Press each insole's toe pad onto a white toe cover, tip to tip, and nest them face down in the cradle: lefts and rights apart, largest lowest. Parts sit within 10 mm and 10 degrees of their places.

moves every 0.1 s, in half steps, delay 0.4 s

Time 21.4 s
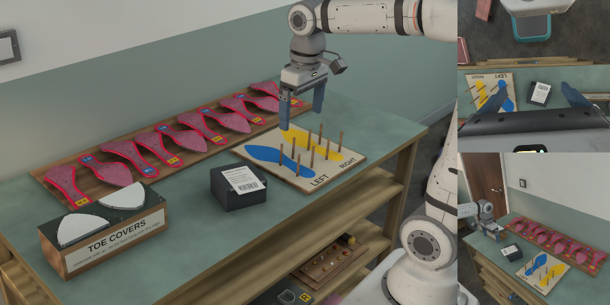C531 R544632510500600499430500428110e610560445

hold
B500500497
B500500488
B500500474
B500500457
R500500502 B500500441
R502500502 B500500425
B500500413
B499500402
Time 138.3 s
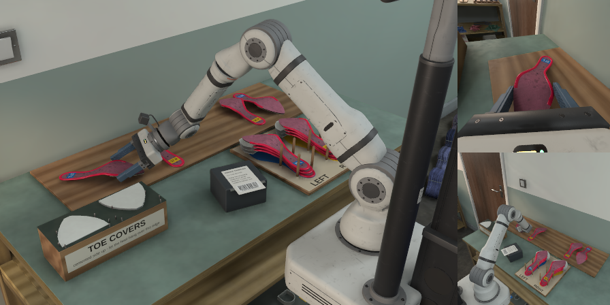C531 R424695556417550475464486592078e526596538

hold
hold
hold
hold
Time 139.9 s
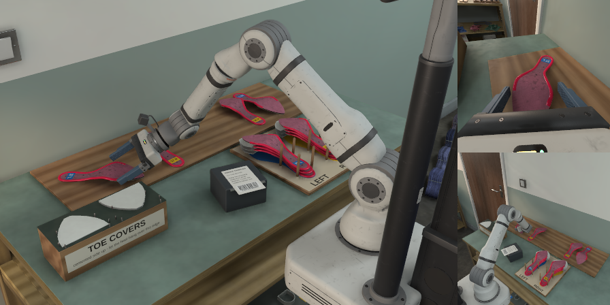C531 R424695556417550475463486592097e526596537

R506506489525416474500
R509510492532408475500
R509508494535406481500
R508508498538408486500
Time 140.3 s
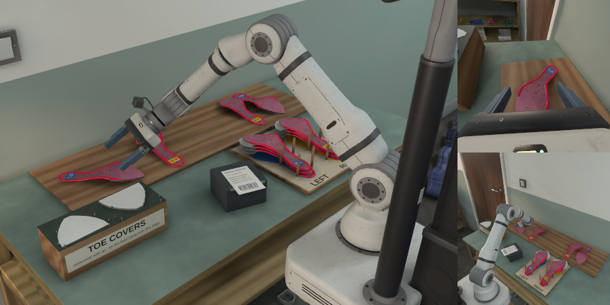C531 R424684554428557460443484581094e528594537

R506506501539408490500
R502504502540408496500
R501504504539408502500
R497502507538410508500
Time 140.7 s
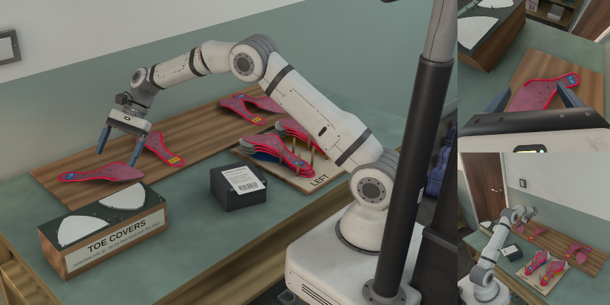C531 R426686552476578442403486521094e515613541

R495500507537410513500
R491500508537412519500
R487498507533412524500
R487498505528414527500
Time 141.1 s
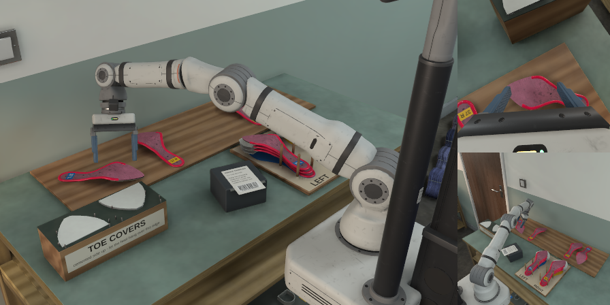C531 R426687553507591459408490463094e506625537

R482500504524416530500
R484500501518426529500
R487502498511440526500
R492510500506458519500
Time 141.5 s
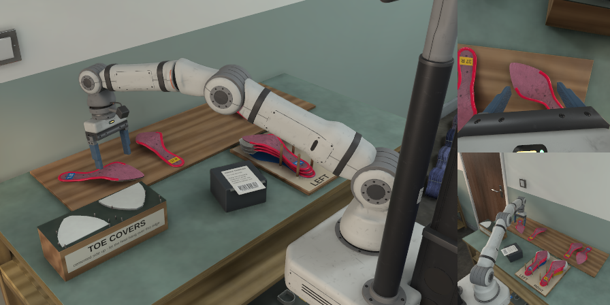C531 R425688554511599489448496414094e505619529

R494514501502474512500
R496510501501488506500
hold
hold
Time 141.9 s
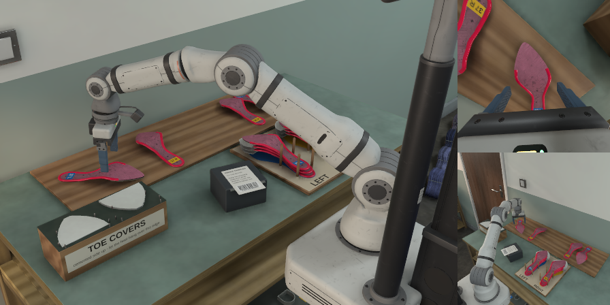C531 R421688555491599504502504400094e512604523

hold
R499524496500502500500
R499544494500504500500
R499542494
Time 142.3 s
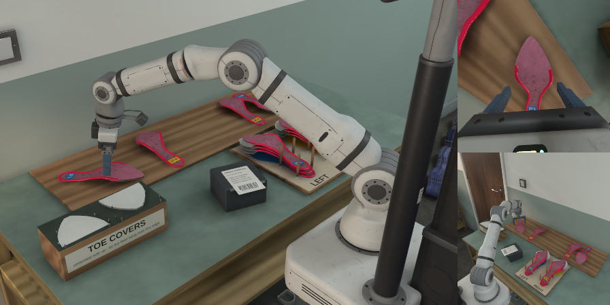C531 R421690555487599504510505401094e513604524

R498518498
R500504500
hold
R500500500500500500482
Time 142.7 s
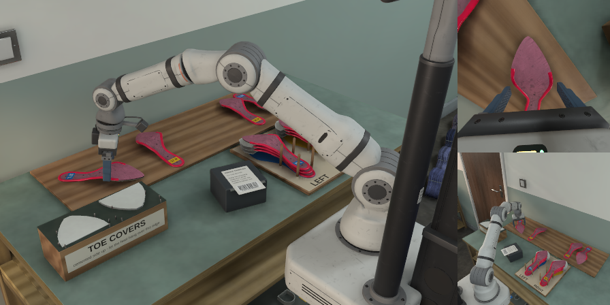C531 R420696554487599504508505400094e511606524

hold
R500500500
hold
hold
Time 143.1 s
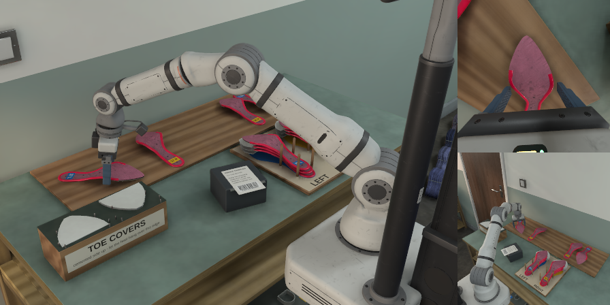C531 R420697554487599504508505400094e511606524

hold
hold
hold
hold
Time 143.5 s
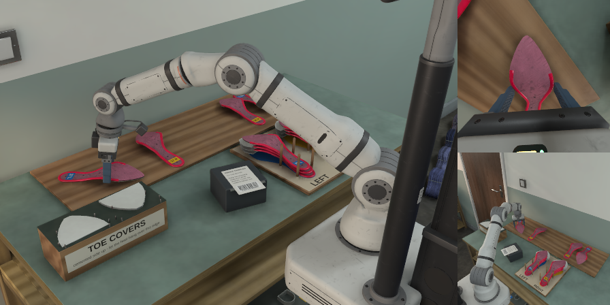C531 R420697554487599504508505400079e511606524

hold
R502486498500502498500
R503468493500504498497
R508438478499516496496
R516416458498528492509
R523406432495546487500
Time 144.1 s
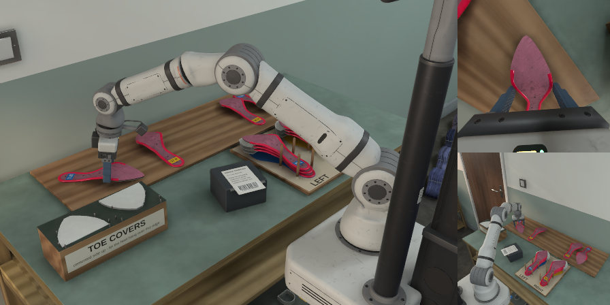C531 R420697554487599504508505400076e511606524

R530414408490560482500
R533440401488566482500
R521472434491544487500
hold
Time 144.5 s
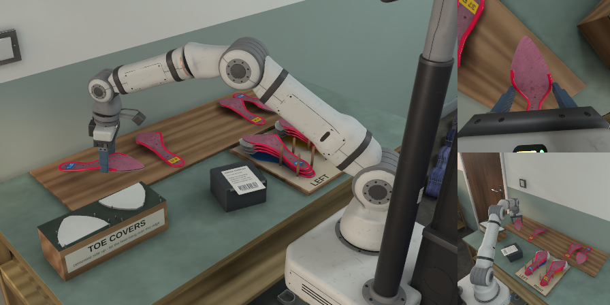C531 R422684548491600505494504400075e513602521

R500502500
hold
hold
R495500507500500502500
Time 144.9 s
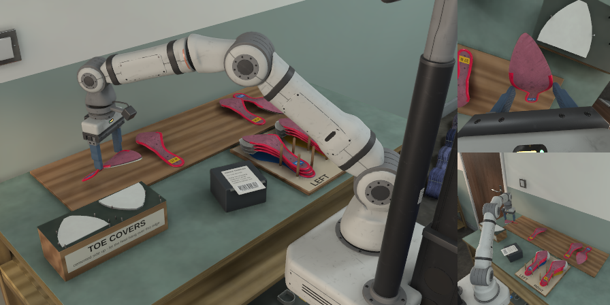C531 R427674533503600500459501409076e515596513

R487500515503502504500
R471502530505502505500
R458504545510502508500
R448512557510504510500
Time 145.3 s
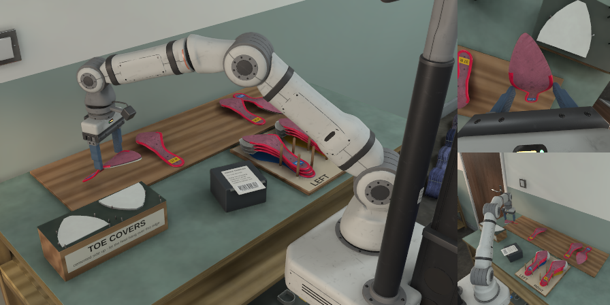C531 R427674533503600500460501408076e515596513

R445518562511504512500
R448534557511502512500
R455546548510502510500
R470556533
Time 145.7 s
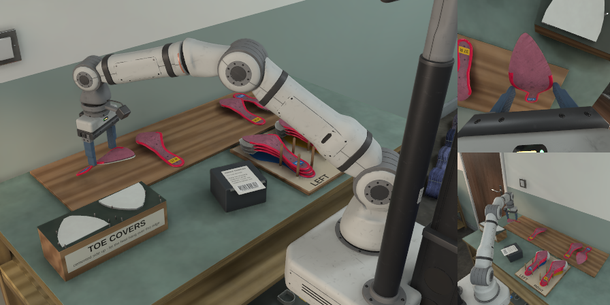C531 R419675542497600505458503409076e511603516

R483560518
R497560505
R504552497
R505540495
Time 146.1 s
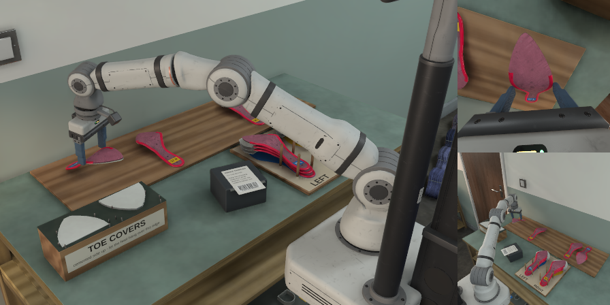C531 R410683551491599511456506410076e505614520

R503528495
R501516496
R502506498500500500518
hold
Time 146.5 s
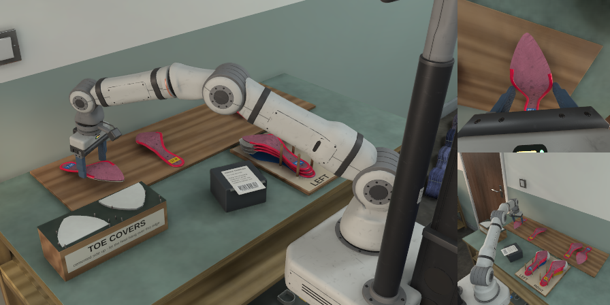C531 R410693552491599511456506410076e504617521

R500500500
hold
hold
hold
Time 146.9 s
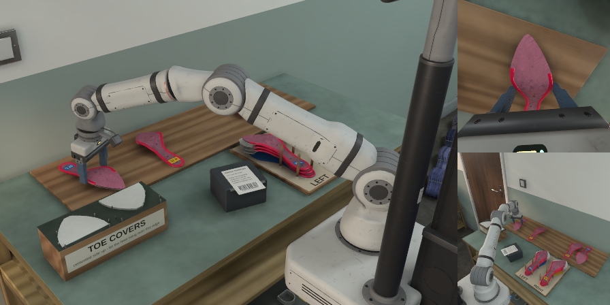C531 R410697551491599511456506410079e503617521

hold
hold
hold
R502504502498502500500
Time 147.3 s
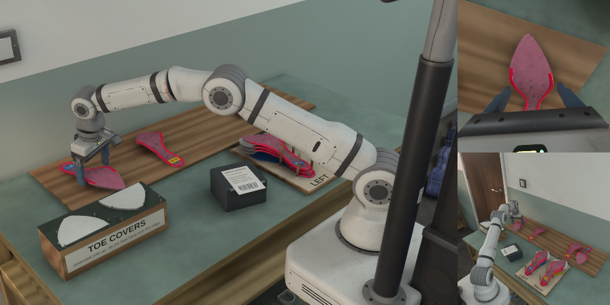C531 R410697551491599511456506410094e503617521

R504508501498504502481
R502508502
R500502500500502502500
R500502500
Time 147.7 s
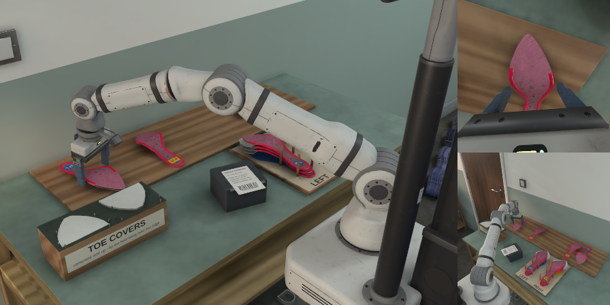C531 R411697551491599511456506411094e503617521

hold
hold
hold
hold
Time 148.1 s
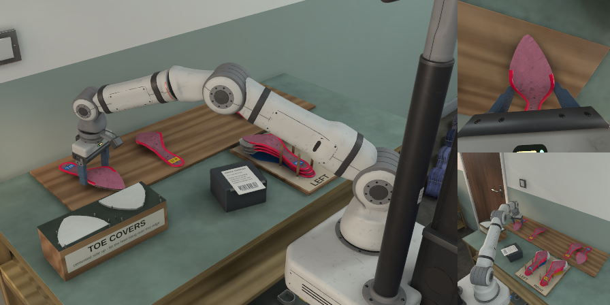C531 R411698552490599511454505411079e504617521

R502492500
R502480500
R500462500
R500452500
R500454500
R500462500
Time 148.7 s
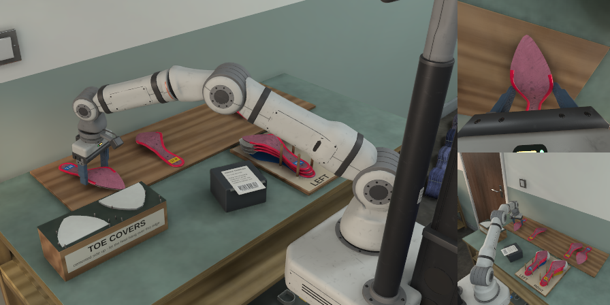C531 R411697552490599511454505411076e504616521

R500480500
hold
R500500500
hold
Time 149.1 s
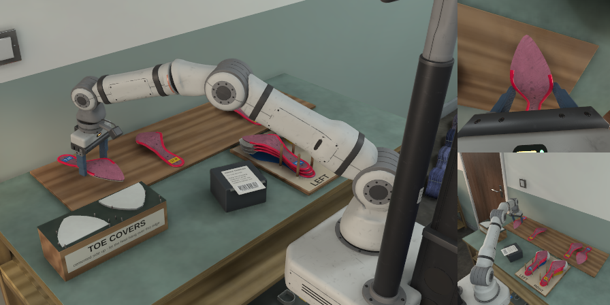C531 R411688552490599511454505411076e505613521

R502496498
R507488493498502498500
R511476482497506496500
R521456465494510493500
R534442444492514491500
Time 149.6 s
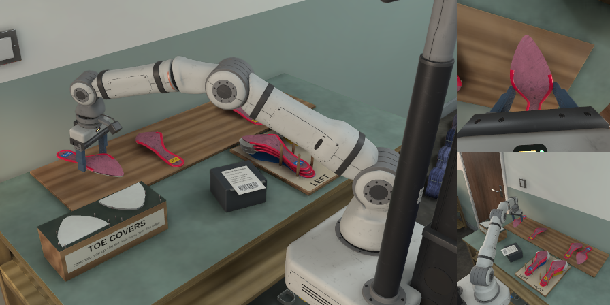C531 R411687552490599511454505411076e505613521

R546442425489520488500
R555454409487524486500
R557476401485526485500
R558494402483526485500
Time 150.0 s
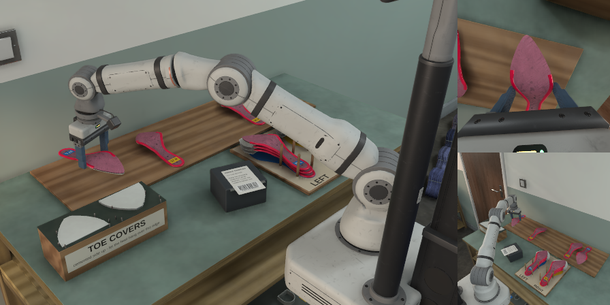C531 R414681547494599508450504414076e506611519

R550512414485524487500
R539522431488520490500
R527524454491514494500
R517518472493508497500
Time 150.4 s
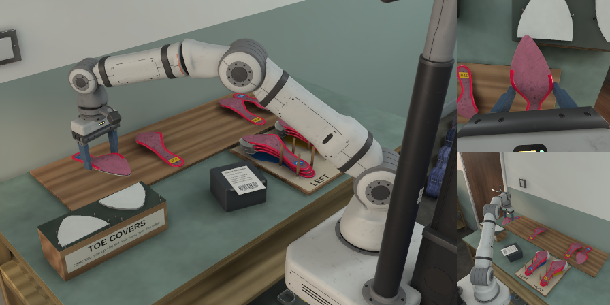C531 R425673528503600499436502423076e512600512

R507510486
hold
hold
R500500500
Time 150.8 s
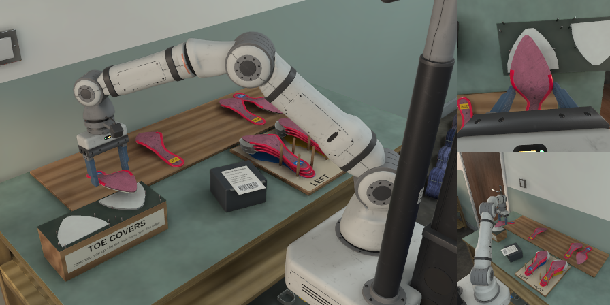C531 R432678516509599490427500432076e516594508

R502502500
R502512500498500498500
R502524500
R502532500
R502528500498500500500
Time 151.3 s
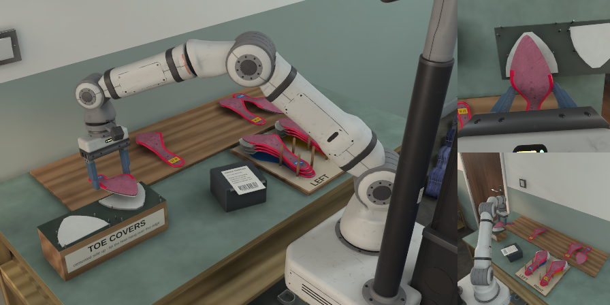C531 R433678515509599490427500432076e516594507

R500516500
R500506500
hold
hold
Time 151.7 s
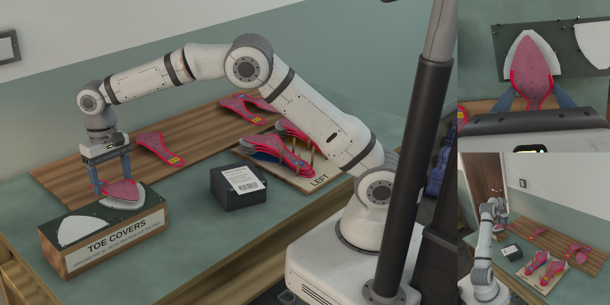C531 R433683515509599489427499432076e515595508

R500476500
R500454500
R500456500
hold
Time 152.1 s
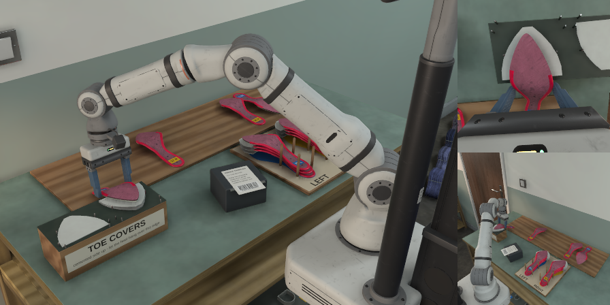C531 R433684515509599488427499432076e515596508

hold
hold
R509486506502508502500
R522472516502518502500
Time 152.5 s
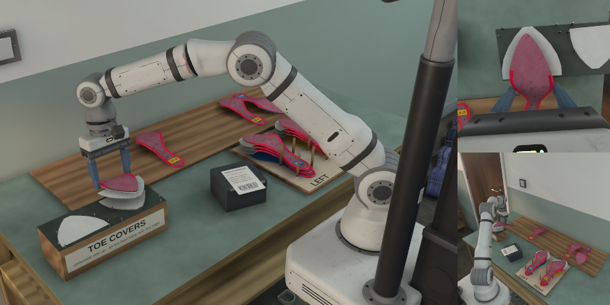C531 R433678515509599488427499432076e516594508

R541458530502534502500
R560458545505550503500
R580472561509566502500
R594486571509578502500
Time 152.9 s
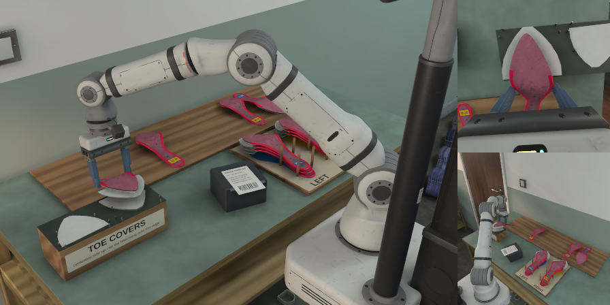C531 R435675516508599489423499436076e519591508

R600498578508584500500
R602500579510586498500
R604498579511586496500
R603498577509586496500
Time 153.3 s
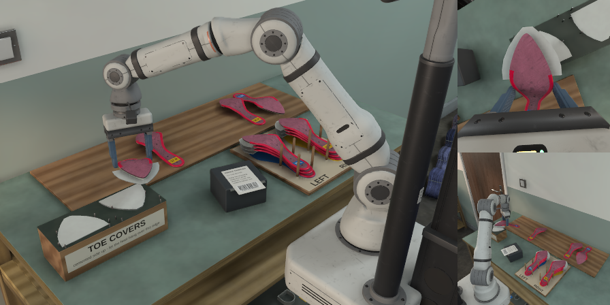C531 R447670525503600491405500468076e529582510

R606500578509586494500
R606500578509586492500
R605500576506586491500
R605498576506586491500
